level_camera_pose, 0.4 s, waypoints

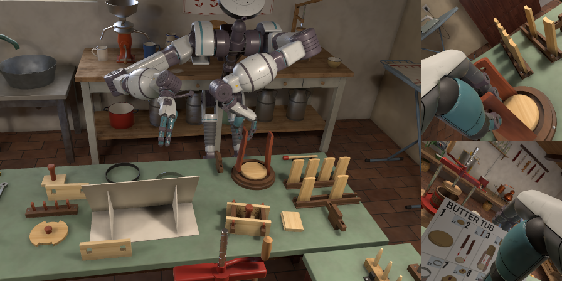R -133 808 1273, -6 91 -40, 1 -40 -92, 119, tips 21 -14 152, 30 130 154, 6 130 155. L 199 886 1451, 2 100 0, -98 2 -19, 8, tips 21 -43 153, 33 -71 155, 9 -71 154. Base. Camera 1121, 3 54 84, 100 -5 0
R467702568494591460501460408119t500500500i500500500m500500500 L550722613502600500402502481008t500500500i500500500m500500500 B500500500

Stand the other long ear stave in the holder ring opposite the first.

L550722612502600500402502481000t503478493i499511496m499511495 B500499500
